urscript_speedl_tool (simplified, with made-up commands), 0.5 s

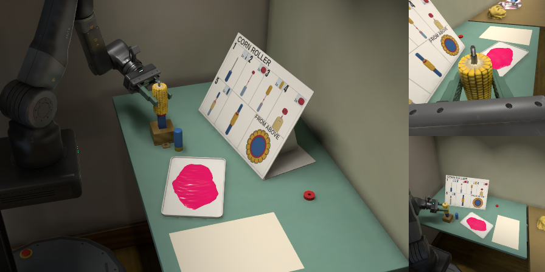R -136 969 1535, 66 34 -67, -71 0 -70, 47. Base. Camera 1125, 0 59 81, 100 0 0

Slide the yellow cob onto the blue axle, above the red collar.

speedl(in_tool([0.000, -0.001, -0.003, 0.00, 0.00, -0.01]), a=5)
rq_move(108)
set_base([0.000, 0.000, 0.000])
